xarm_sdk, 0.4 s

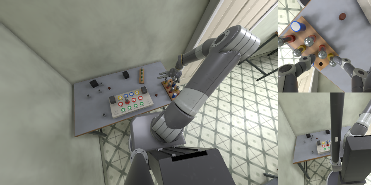R 513 -261 948, 2 5 -100, 57 82 5, 49, tips 0 -38 176, 30 124 157, 0 35 178, -30 124 157. Camera 5 145 1727, 48 -7 -87, -16 -99 0
arm.set_servo_cartesian([513.0, -261.2, 948.0, 177.1, -0.7, 145.3])
arm.set_gripper_position(276)
arm.move_thumb(0.0, -37.6, 176.0)
arm.move_index(30.3, 124.4, 157.1)
arm.move_middle(0.0, 35.1, 178.0)
arm.move_ring(-30.3, 124.3, 157.4)

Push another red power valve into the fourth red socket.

arm.set_servo_cartesian([515.6, -268.9, 939.5, 177.3, 0.0, 145.3])
arm.move_thumb(0.0, -36.8, 175.9)
arm.move_index(30.3, 123.8, 157.8)
arm.move_middle(0.0, 35.7, 178.1)
arm.move_ring(-30.3, 124.4, 157.6)
